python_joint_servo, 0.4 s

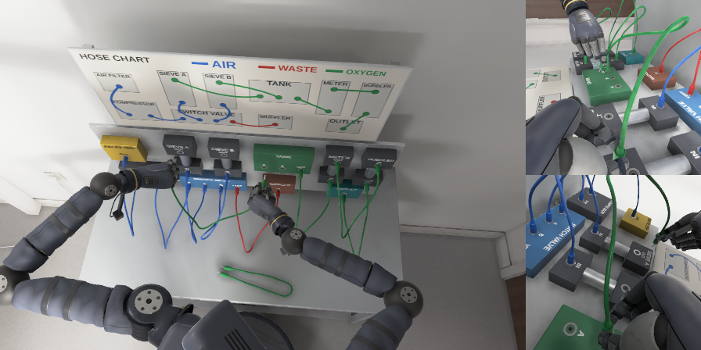R joints 82 19 -94 109 10 -32 -4, 535 158 332, 90 35 -28, -36 93 0, 1, tips 16 36 124, 16 58 125, 7 45 63, -10 43 56, -22 42 51. L joints 65 113 -61 124 128 -34 -96, 440 419 385, 75 19 -63, -24 97 0, 1, tips 16 -35 124, 16 -57 125, 6 -45 62, -11 -43 56, -22 -42 51. Torso joints 815. Base. Camera 116 -62 1442, 37 20 -91, 46 -89 -1
right.servo_j([1.438, 0.335, -1.635, 1.904, 0.168, -0.563, -0.071])
right.gripper.move(0.001)
right.move_thumb(0.016, 0.036, 0.124)
right.move_index(0.016, 0.058, 0.125)
right.move_middle(0.007, 0.045, 0.063)
right.move_ring(-0.010, 0.043, 0.056)
right.move_little(-0.022, 0.042, 0.051)
left.servo_j([1.132, 1.972, -1.071, 2.158, 2.236, -0.590, -1.672])
left.gripper.move(0.001)
left.move_thumb(0.016, -0.035, 0.124)
left.move_index(0.016, -0.057, 0.125)
left.move_middle(0.006, -0.045, 0.062)
left.move_ring(-0.011, -0.043, 0.056)
left.move_little(-0.022, -0.042, 0.051)
torso.move(0.815)
base.move(0.000, 0.000, 0.000)

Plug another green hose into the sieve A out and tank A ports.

right.gripper.move(0.000)
right.move_thumb(0.020, 0.064, 0.112)
right.move_index(0.022, 0.028, 0.110)
right.move_middle(0.006, 0.045, 0.063)
right.move_ring(-0.011, 0.042, 0.056)
right.move_little(-0.021, 0.041, 0.052)
left.servo_j([0.982, 1.901, -1.002, 2.129, 2.051, -0.499, -1.458])
left.gripper.move(0.000)
left.move_thumb(0.020, -0.063, 0.111)
left.move_index(0.022, -0.027, 0.109)
left.move_ring(-0.011, -0.043, 0.055)
